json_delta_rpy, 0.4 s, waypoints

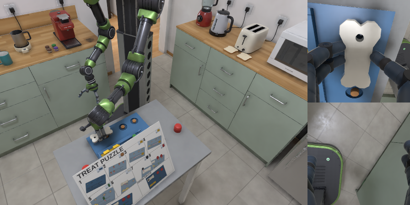R 278 -205 720, 32 -22 -92, 21 -93 29, 126, tips 0 -75 146, 12 74 147, -12 74 147. L 628 188 926, 0 0 -100, -46 -89 0, 34, tips 0 25 144, 12 -26 146, -12 -26 146. Base. Camera 1088 693 1826, -65 -27 -71, -43 90 4

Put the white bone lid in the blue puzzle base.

{"right": {"position": {"x": -0.2, "y": 0.0, "z": 0.0}, "thumb": {"thumb_x": 0.0, "thumb_y": 0.1, "thumb_z": 0.0}, "index": {"index_x": 0.0, "index_y": -0.1, "index_z": 0.0}, "middle": {"middle_x": 0.0, "middle_y": -0.1, "middle_z": 0.0}}, "left": {"position": {"x": 0.6, "y": -1.9, "z": -8.8}, "rotation": {"roll": 0.3, "pitch": -0.2, "yaw": -0.3}, "grip": 0.16, "thumb": {"thumb_x": 0.0, "thumb_y": -15.8, "thumb_z": -4.9}, "index": {"index_x": 0.0, "index_y": 15.1, "index_z": -4.0}, "middle": {"middle_x": 0.0, "middle_y": 14.3, "middle_z": -4.0}}}
